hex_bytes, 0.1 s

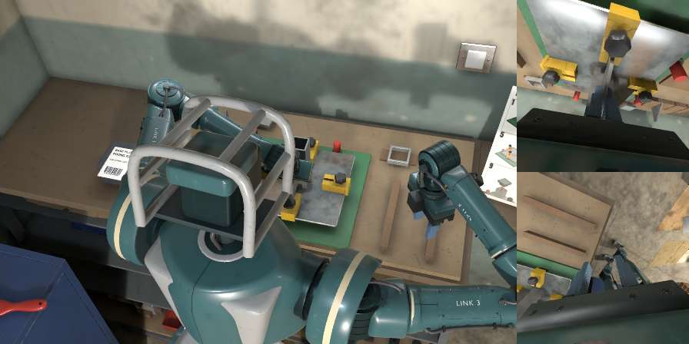R 266 1058 735, 0 100 0, 30 0 -96, 44. L -8 1149 974, 15 84 51, -96 0 29, 6. Base. Camera 1280, -7 76 65, 100 9 0

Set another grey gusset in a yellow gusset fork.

8008008008008008009998087FD801800800800FFF800800800
